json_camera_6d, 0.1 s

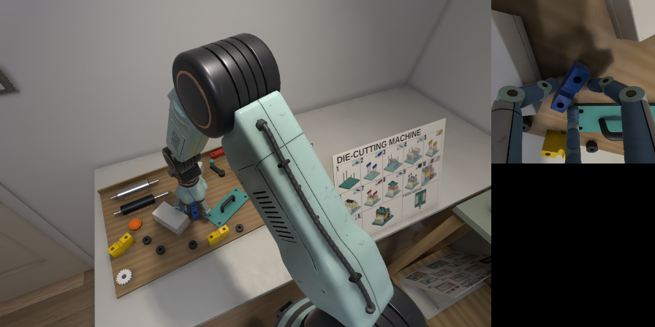R -160 147 794, 0 67 74, 94 -26 23, 44, tips 0 -30 147, 26 15 147, -26 15 147. Base. Head -39 48. Camera 721, 0 -67 -74
{"arm": {"position": [-0.160, 0.147, 0.794], "rotation": [-0.344, -0.696, 0.631, 0.939, -0.256, 0.230], "gripper": 0.044, "thumb": [0.000, -0.030, 0.147], "index": [0.026, 0.015, 0.147], "middle": [-0.026, 0.015, 0.147]}, "base": [0.000, 0.000, 0.000], "head": [-0.680, 0.838]}

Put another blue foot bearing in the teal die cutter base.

{"arm": {"position": [-0.160, 0.148, 0.794], "rotation": [-0.343, -0.696, 0.631, 0.939, -0.256, 0.229], "gripper": 0.037, "thumb": [0.000, -0.025, 0.147], "index": [0.022, 0.012, 0.147], "middle": [-0.021, 0.012, 0.147]}, "base": [0.000, 0.000, 0.000], "head": [-0.678, 0.838]}
